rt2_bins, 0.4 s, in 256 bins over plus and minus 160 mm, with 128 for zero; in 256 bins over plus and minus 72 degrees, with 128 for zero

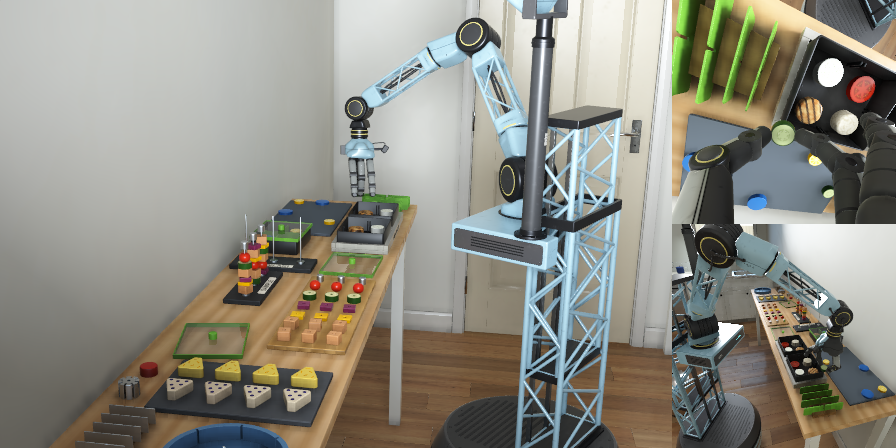R 700 -16 984, -8 8 -99, -71 70 11, 30, tips 0 -29 175, 30 105 171, 0 25 178, -30 105 171. Base. Camera -1100 2314 1688, 61 -75 -27, -77 -63 0

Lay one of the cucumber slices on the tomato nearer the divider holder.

0 47 164 127 133 133 153 230 128 128 128 128 128 128 128 128 128 128 128 128 128 128 128
